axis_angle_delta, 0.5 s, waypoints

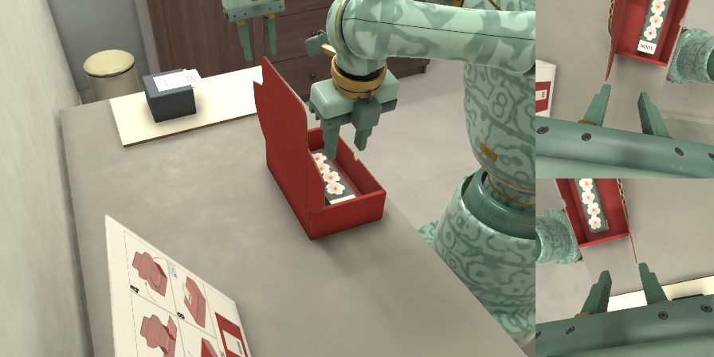R 671 -170 259, -4 19 -98, 100 -1 -4, 40. L 656 178 260, -4 -17 -98, -100 -2 4, 40. Base. Camera 952 689 703, -24 -72 -66, -94 34 -3

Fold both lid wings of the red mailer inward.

right position: 1.6 2.0 -4.8; rotation: -0.79 -0.60 -0.11 0.4
left position: 3.0 -2.2 -3.6; rotation: -0.62 0.60 -0.50 0.2
base: 0.0 0.0 0.0
